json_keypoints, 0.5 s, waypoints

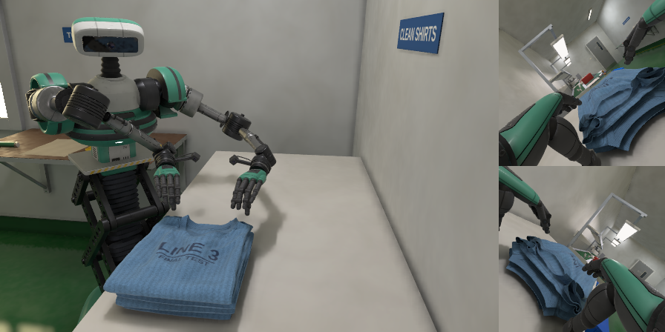R 433 -5 112, 49 -26 -83, 76 -34 55, 96, tips 15 -12 123, 21 105 124, 4 106 125, -13 106 122, -28 104 102. L 588 128 112, 30 -48 -83, -41 72 -56, 96, tips 15 12 123, 21 -105 124, 4 -106 125, -13 -106 122, -27 -102 104. Base. Camera 1367 -512 589, -72 62 -32, 65 76 0
{"right": {"points": [374.6, 26.6, 211.9, 389.1, 15.3, 79.9, 477.2, -24.7, 144.0], "thumb": [14.8, -12.1, 122.6], "index": [20.9, 105.5, 124.0], "middle": [3.8, 106.0, 125.3], "ring": [-12.7, 106.3, 121.7], "little": [-27.9, 104.0, 102.3]}, "left": {"points": [552.0, 185.2, 210.8, 564.4, 169.8, 79.0, 611.5, 86.3, 144.2], "thumb": [14.7, 11.7, 122.9], "index": [21.4, -105.2, 124.4], "middle": [3.7, -106.4, 124.9], "ring": [-12.8, -106.4, 121.9], "little": [-27.5, -101.7, 103.7]}, "base": [0.0, 0.0, 0.000]}

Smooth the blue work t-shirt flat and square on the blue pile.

{"right": {"points": [389.3, 9.1, 218.1, 390.2, 5.8, 84.9, 483.6, -38.9, 137.1], "thumb": [14.9, -12.5, 122.4], "index": [20.9, 104.8, 124.3], "middle": [3.8, 106.2, 125.2], "ring": [-12.6, 106.0, 121.7], "little": [-27.9, 104.5, 101.9]}, "left": {"points": [569.7, 163.7, 219.0, 573.4, 161.8, 85.8, 623.1, 71.5, 138.9], "thumb": [14.8, 12.2, 122.8], "index": [21.4, -105.1, 124.6], "middle": [3.8, -106.7, 124.8], "ring": [-12.7, -106.4, 122.0], "little": [-27.9, -104.3, 102.4]}, "base": [-0.1, 0.1, 0.000]}
